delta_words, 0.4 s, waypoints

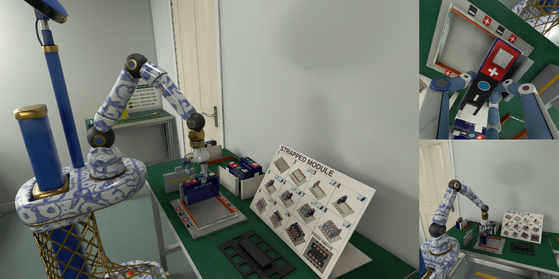R -71 536 1002, 0 100 -2, -44 2 90, 29, tips 0 -35 147, 7 15 140, -7 15 140. Base. Camera 665, -2 34 94, 100 6 0

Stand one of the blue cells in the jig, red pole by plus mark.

R left 2 down 12 away 5 tipnear 2 cw 1 tipleft 1 close 15t500535483i486481487m514481487 B500500500
